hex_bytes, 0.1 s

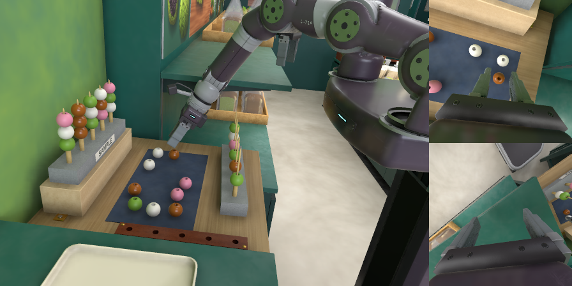R 261 191 1127, 0 100 0, -50 0 -87, 94. L -88 410 893, -50 87 -1, -1 0 100, 42. Base. Camera 450, 4 42 91, 100 -9 0

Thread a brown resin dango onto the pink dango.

8008008008008008000008008008008008008008ED800800800
